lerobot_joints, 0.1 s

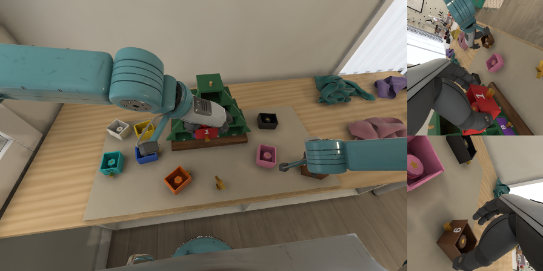R joints 89 71 -118 137 24 -98 91, 359 -394 832, -18 -43 -88, 92 -39 0, 76, tips 15 1 125, 21 92 125, 5 92 126. L joints 106 24 -95 121 68 -51 9, 413 -45 985, 36 0 -93, 2 100 0, 53, tips 15 -13 124, 21 -81 125, 4 -82 125. Torso joints 266. Base. Camera 157 -9 1311, 59 -7 -81, -12 -99 0
{"right_j1.pos": 89.2, "right_j2.pos": 70.7, "right_j3.pos": -118.3, "right_j4.pos": 137.0, "right_j5.pos": 24.0, "right_j6.pos": -98.1, "right_j7.pos": 91.3, "right_grip.pos": 80, "right_thumb_x.pos": 15.2, "right_thumb_y.pos": 1.0, "right_thumb_z.pos": 124.6, "right_index_x.pos": 21.3, "right_index_y.pos": 92.4, "right_index_z.pos": 125.4, "right_middle_x.pos": 4.6, "right_middle_y.pos": 92.3, "right_middle_z.pos": 125.6, "left_j1.pos": 105.7, "left_j2.pos": 24.4, "left_j3.pos": -94.7, "left_j4.pos": 121.4, "left_j5.pos": 67.6, "left_j6.pos": -51.1, "left_j7.pos": 9.0, "left_grip.pos": 55, "left_thumb_x.pos": 15.1, "left_thumb_y.pos": -13.3, "left_thumb_z.pos": 124.2, "left_index_x.pos": 20.8, "left_index_y.pos": -81.3, "left_index_z.pos": 125.4, "left_middle_x.pos": 3.9, "left_middle_y.pos": -81.7, "left_middle_z.pos": 125.4, "t1.pos": 266.2, "forward.pos": 0.0, "left.pos": 0.0, "turn_left.pos": 0.0}

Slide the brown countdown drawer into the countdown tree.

{"right_j1.pos": 89.1, "right_j2.pos": 70.5, "right_j3.pos": -118.4, "right_j4.pos": 136.9, "right_j5.pos": 23.9, "right_j6.pos": -98.1, "right_j7.pos": 91.4, "right_grip.pos": 80, "right_thumb_x.pos": 15.3, "right_thumb_y.pos": 0.8, "right_thumb_z.pos": 124.5, "right_index_x.pos": 21.3, "right_index_y.pos": 92.6, "right_index_z.pos": 125.4, "right_middle_x.pos": 4.6, "right_middle_y.pos": 92.4, "right_middle_z.pos": 125.6, "left_j1.pos": 107.2, "left_j2.pos": 19.6, "left_j3.pos": -93.4, "left_j4.pos": 115.3, "left_j5.pos": 70.1, "left_j6.pos": -51.4, "left_j7.pos": 8.6, "left_grip.pos": 40, "left_thumb_x.pos": 16.1, "left_thumb_y.pos": -26.7, "left_thumb_z.pos": 122.9, "left_index_x.pos": 21.2, "left_index_y.pos": -72.6, "left_index_z.pos": 124.6, "left_middle_x.pos": 4.7, "left_middle_y.pos": -77.5, "left_middle_z.pos": 124.6, "t1.pos": 266.8, "forward.pos": 0.0, "left.pos": -0.1, "turn_left.pos": 0.0}
